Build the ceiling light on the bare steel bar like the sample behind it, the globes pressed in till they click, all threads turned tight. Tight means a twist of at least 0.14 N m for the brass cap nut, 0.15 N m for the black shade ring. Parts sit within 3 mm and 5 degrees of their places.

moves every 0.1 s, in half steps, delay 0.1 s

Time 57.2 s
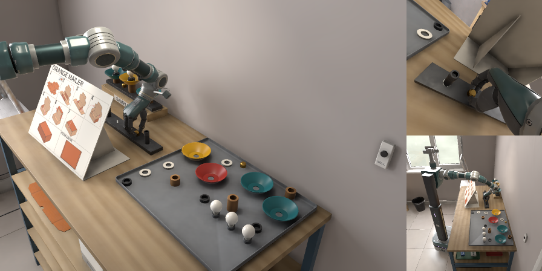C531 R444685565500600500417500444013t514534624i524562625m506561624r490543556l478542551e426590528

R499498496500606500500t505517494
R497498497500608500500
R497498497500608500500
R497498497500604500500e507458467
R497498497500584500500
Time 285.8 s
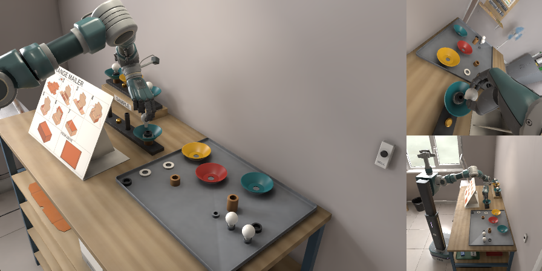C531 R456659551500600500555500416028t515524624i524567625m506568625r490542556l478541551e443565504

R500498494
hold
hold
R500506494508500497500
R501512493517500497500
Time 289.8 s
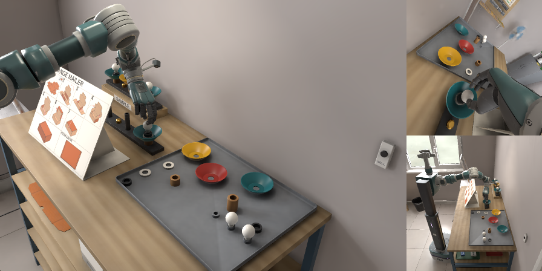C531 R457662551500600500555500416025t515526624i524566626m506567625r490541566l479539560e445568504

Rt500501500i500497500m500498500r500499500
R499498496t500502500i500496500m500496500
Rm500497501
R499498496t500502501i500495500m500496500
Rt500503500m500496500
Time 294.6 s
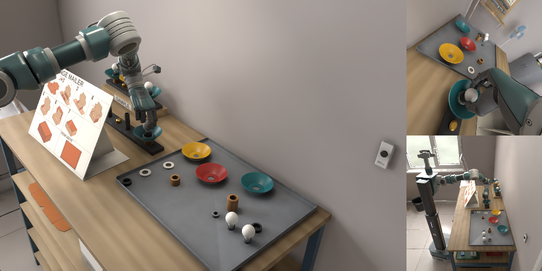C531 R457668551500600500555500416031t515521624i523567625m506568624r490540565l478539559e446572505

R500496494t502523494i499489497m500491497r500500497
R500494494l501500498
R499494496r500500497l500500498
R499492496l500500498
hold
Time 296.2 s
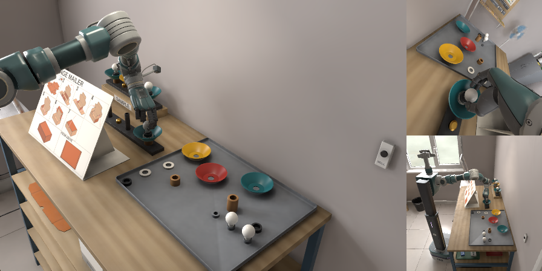C531 R457668551500600500555500416036t515519624i524570625m507570625r490540559l478540553e446572505

Rt500499500m500504500l500500503
Rm500502500l500500503
R499492496t500501500r500500502
R499478496r500500502
R504462490500498500500r500500502l501500501
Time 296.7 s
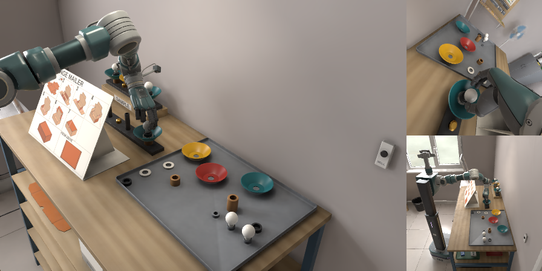C531 R457667551500600500555500416043t515517624i524575625m507575625r490540563l478540558e446572505

R515446479r500500502
R533450457500500500500t500499500i500501500m500501500r500500502
R554470433l500499501
R568488418
R575496414
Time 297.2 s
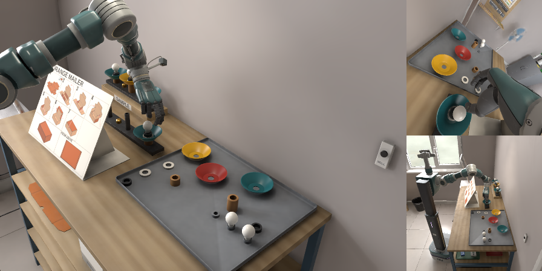C531 R466657541500600500555500417044t515517624i524576625m507576625r490540566l479539559e444559499

R576500412
R575504411
R573508412
R573512412
R573516412
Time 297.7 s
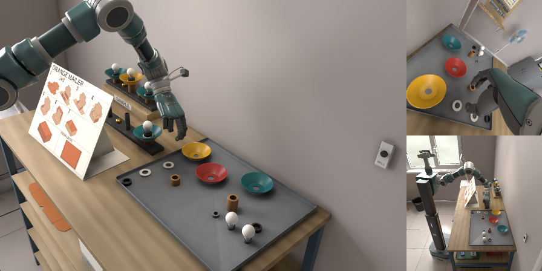C531 R486659518499600500555500417045t515517624i524576625m507576625r490540566l478539559e444550489

R572516414
R573518415
R572520414
R571522415
R572524417501502499500
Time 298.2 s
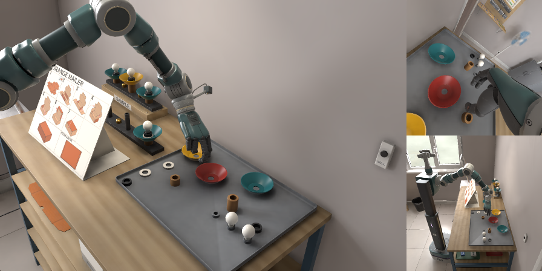C531 R506664495499600500556500417045t515517624i524576625m507576625r490540566l478539559e447552484

R571528418
R571532418
R565532421
R562530427e528560483
R548522441e524554484
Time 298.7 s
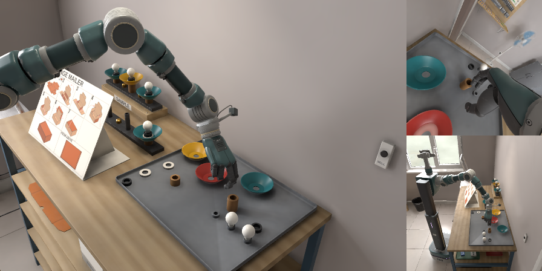C531 R525672474499600500555501416045t515517624i524576625m507576625r490540566l478539559e453562480

R532514461e517542491
R515506479e508528497
Re506518500
R497500500
hold
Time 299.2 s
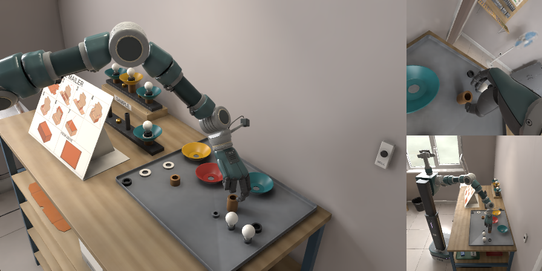C531 R532675466499600500555501416045t515517624i524576625m507576625r490540566l478539559e457570477

hold
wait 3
R493498502
R492498503
hold
hold
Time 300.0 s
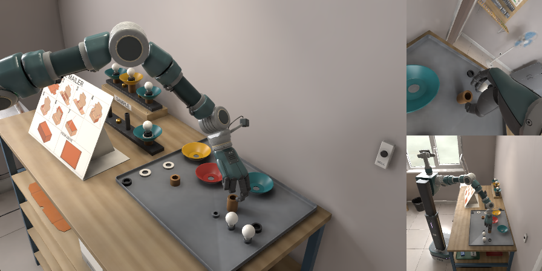C531 R532675466500600500555500416045t515517624i524576625m507576625r490540566l478539559e457570477

hold
R496506501
R496518501
R496532504
R496536501
R496532501
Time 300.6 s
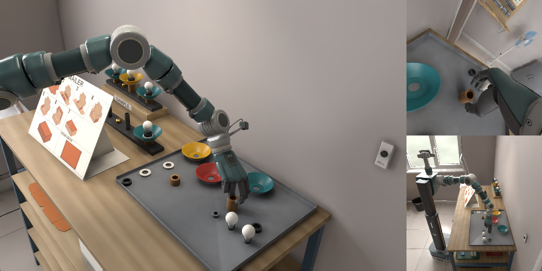C531 R532679467499600500555501416045t515517624i524576625m507576625r490540566l478539559e457573479

R496520501t500503500i500498500m500498500
R494508500t500509500i500492500m500492500
Rt500505500i499498500m499499500
R496498499499498499500t501517496i499492499m499493498r500500498l501500499
Rt500502500i500497500m500497500r500499500l501500500
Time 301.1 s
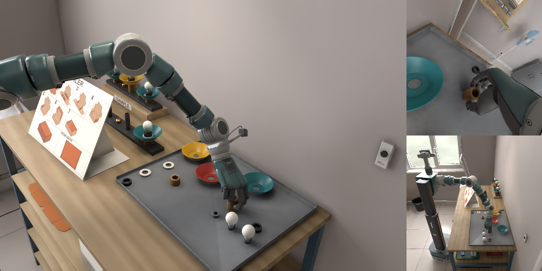C531 R532685467499600500555501416034t515523624i524571625m507571625r490540566l478539559e458577481

Rt500502500i500496500r500500501
Rt500504500m500498500r500500501
Rt502523493i499491498m499492497r500501498l500501498
Rt504536485i498484495m499485494r500500497l500500497
R494496500t504536484i498482494m499483493r500500497
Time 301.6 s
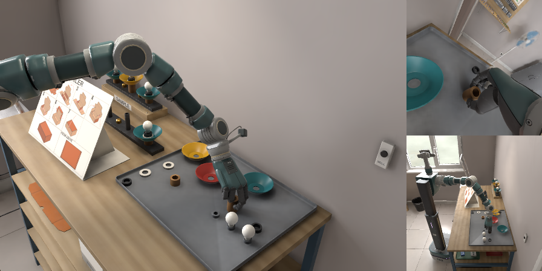C531 R532685467500600500556500417026t515528624i524568625m506570625r490540566l479539559e458578481

R493484502500502500500t504536483i497479493m500479492r500500497l501500498
R492470506500504500500t504535484r500500497l501501498
R479454519500512500500t503532486i497482494m500481493r500500497l501501498
R464444535500524500500t503527489i498486496m500485494r500500497l500500498
R446450556500538500500t502521493i498490497m500488496l500500498
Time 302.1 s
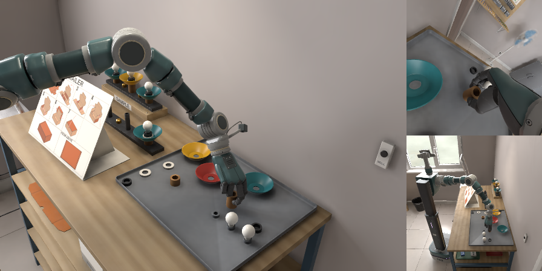C531 R531679469500600500552500415023t515530624i524566625m506569625r490540561l479540555e457573480

R432460573500550500500t501517495i498492498m500490497r500501497l500500498
R424468582500556500500t501513496i498494498m500492497l500501498
R422468583500558500500t501511497i499495499m500493498
R422468583501558501500t501510497i499496499m500494498r500501498l500501499
R422468583501558501500t501513496i499494498m500492497l500501499
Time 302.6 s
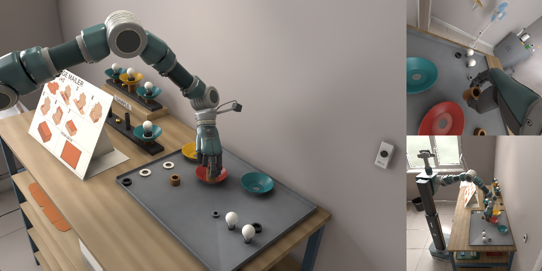C531 R514669487501600500512500401024t515529624i524567625m506569625r490541557l479541552e454565484

R422468583500558503500t501519494i499491498m500490497r499501499
R422470583500558503500t502524492i498489497m500488496r499502499e502520510
R424470582501558501500t502528489i498487496m500486494
R424472582500558500500t502526490
R421472582500558500500t502525491m500486495
